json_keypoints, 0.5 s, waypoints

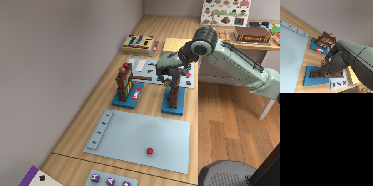R 535 -144 207, -8 -16 -98, 84 -54 2, 10, tips 20 36 149, 21 77 150, 8 54 76, -13 51 68. Camera 582 487 690, 9 -75 -66, -100 -9 -3
{"arm": {"points": [545.0, -124.8, 325.4, 522.3, -135.8, 207.2, 547.7, -151.9, 207.6], "thumb": [19.6, 35.9, 148.7], "index": [20.9, 76.7, 150.0], "middle": [8.0, 53.5, 76.2], "ring": [-13.4, 50.6, 67.7]}}

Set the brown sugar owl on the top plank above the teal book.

{"arm": {"points": [512.7, -152.7, 332.0, 506.0, -174.4, 213.8, 526.0, -173.3, 214.1], "thumb": [20.6, 48.4, 145.6], "index": [22.6, 65.0, 146.9], "ring": [-13.4, 50.3, 68.4]}}
